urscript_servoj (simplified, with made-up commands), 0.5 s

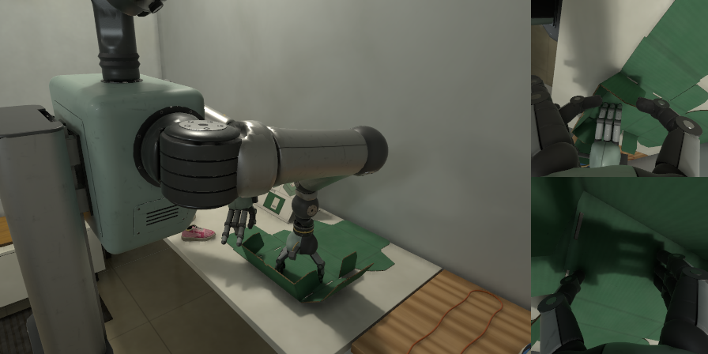R joints 86 8 -123 83 -56 0 46, 501 -33 19, 0 1 -100, -51 86 1, 104, tips 0 -62 145, 23 60 147, 0 60 147, -23 61 146. L joints 87 45 -110 117 -59 -8 6, 429 147 104, 0 -22 -98, 88 46 -10, 45, tips 0 32 129, 23 -102 129, 0 -31 130, -23 -95 136. Torso joints 812. Base. Camera -161 -653 702, 59 71 -38, 78 -63 2
right: servoj([1.5005, 0.1317, -2.1450, 1.4484, -0.9769, -0.0007, 0.8000])
right: rq_move(44)
right: set_thumb([0.000, -0.062, 0.145])
right: set_index([0.023, 0.060, 0.147])
right: set_middle([0.000, 0.060, 0.147])
right: set_ring([-0.023, 0.061, 0.146])
left: servoj([1.5132, 0.7913, -1.9133, 2.0395, -1.0362, -0.1318, 0.1034])
left: rq_move(165)
left: set_thumb([0.000, 0.032, 0.129])
left: set_index([0.023, -0.102, 0.129])
left: set_middle([0.000, -0.031, 0.130])
left: set_ring([-0.023, -0.095, 0.136])
set_torso([0.812])
set_base([0.000, 0.000, 0.0000])

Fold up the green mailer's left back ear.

right: servoj([1.5013, 0.1339, -2.1421, 1.4556, -0.9798, -0.0064, 0.8036])
right: rq_move(36)
right: set_thumb([0.000, -0.063, 0.145])
right: set_index([0.023, 0.061, 0.147])
right: set_middle([0.000, 0.062, 0.147])
right: set_ring([-0.023, 0.060, 0.147])
left: servoj([1.5151, 0.7948, -1.9132, 2.0474, -1.0383, -0.1338, 0.1050])
left: rq_move(163)
left: set_index([0.023, -0.104, 0.128])
left: set_middle([0.000, -0.030, 0.130])
left: set_ring([-0.023, -0.102, 0.129])
set_base([0.000, 0.000, 0.0001])
